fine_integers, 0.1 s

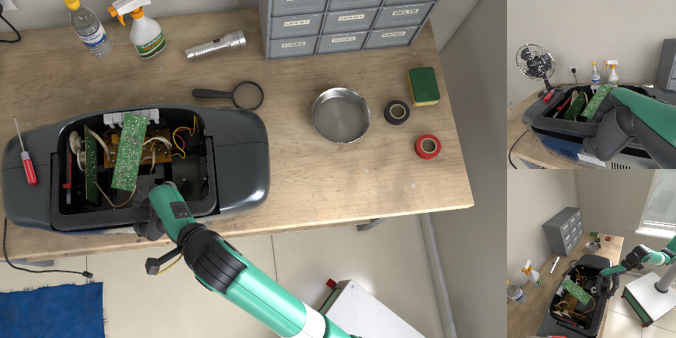R 779 54 168, 47 44 -77, 71 -70 3, 12, tips 23 37 152, 23 83 155, 9 55 80. Camera 495 25 1122, 16 -20 -97, -78 -62 0
77863,5382,16845,-25349,-10731,-9409,1153,2253,3702,15247,2271,8332,15466,887,5456,8017

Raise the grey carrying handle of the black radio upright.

78147,5186,18749,-25245,-10602,-9312,0,2225,4614,14974,2471,7083,15116,887,5552,7888
